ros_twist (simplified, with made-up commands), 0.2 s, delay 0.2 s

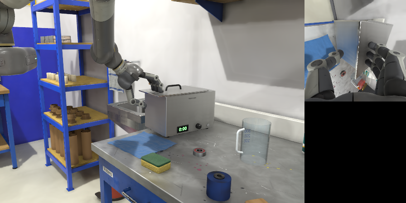R 604 126 963, 69 19 -70, 67 19 71, 69, tips 0 -47 176, 30 45 179, 0 45 179, -30 45 179. Camera 332 -926 1179, 26 94 -22, 96 -26 0

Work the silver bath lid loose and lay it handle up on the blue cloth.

twist: {linear: {x: 0.024, y: 0.006, z: 0.026}, angular: {x: 0.00, y: 0.00, z: 0.00}}
gripper: {position: 0.066}
thumb: {thumb_x: 0.000, thumb_y: 0.000, thumb_z: 0.000}
index: {index_x: 0.000, index_y: 0.000, index_z: 0.000}
middle: {middle_x: 0.000, middle_y: -0.002, middle_z: -0.005}
ring: {ring_x: 0.000, ring_y: 0.000, ring_z: 0.000}
